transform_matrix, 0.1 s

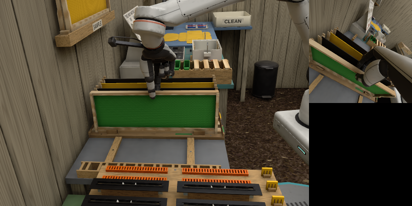R 657 -61 160, 1 -1 -100, -20 -98 1, 13, tips 21 49 176, 34 83 177, 8 83 177, -14 61 80, -31 60 73. Base. Camera 703 847 537, -5 -91 -42, -100 8 -5
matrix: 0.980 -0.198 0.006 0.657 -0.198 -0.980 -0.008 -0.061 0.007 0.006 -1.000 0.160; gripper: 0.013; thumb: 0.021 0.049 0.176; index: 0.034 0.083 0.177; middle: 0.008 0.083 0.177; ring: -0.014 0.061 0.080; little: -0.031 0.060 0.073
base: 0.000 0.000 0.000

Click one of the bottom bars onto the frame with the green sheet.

matrix: 0.980 -0.198 0.002 0.656 -0.198 -0.980 -0.006 -0.060 0.003 0.006 -1.000 0.152; gripper: 0.000; thumb: 0.024 0.082 0.163; index: 0.030 0.066 0.171; middle: 0.008 0.068 0.170; ring: -0.015 0.060 0.079
